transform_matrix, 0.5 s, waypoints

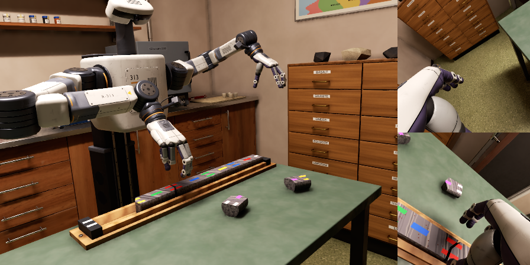R 445 -191 95, 0 0 -100, 99 -15 0, 62, tips 15 9 124, 24 85 126, 6 86 125, -10 40 66, -22 39 60. L 401 440 266, 0 0 -100, -100 0 0, 96, tips 15 12 123, 21 -106 124, 4 -106 125, -13 -107 122, -28 -104 102. Base. Camera 1024 -783 366, -62 75 -21, 78 63 -6
right matrix: 0.148 0.989 -0.003 0.445 0.989 -0.148 -0.002 -0.191 -0.002 -0.003 -1.000 0.095; gripper: 0.062; thumb: 0.015 0.009 0.124; index: 0.024 0.085 0.126; middle: 0.006 0.086 0.125; ring: -0.010 0.040 0.066; little: -0.022 0.039 0.060
left matrix: 0.000 -1.000 -0.001 0.401 -1.000 0.000 0.000 0.440 0.000 0.001 -1.000 0.266; gripper: 0.096; thumb: 0.015 0.012 0.123; index: 0.021 -0.106 0.124; middle: 0.004 -0.106 0.125; ring: -0.013 -0.107 0.122; little: -0.028 -0.104 0.102
base: 0.000 0.000 0.000

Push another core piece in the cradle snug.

right matrix: 0.149 0.989 -0.003 0.443 0.989 -0.149 -0.002 -0.176 -0.002 -0.003 -1.000 0.093; little: -0.021 0.039 0.060
left matrix: 0.000 -1.000 0.000 0.400 -1.000 0.000 0.000 0.440 0.000 0.000 -1.000 0.266
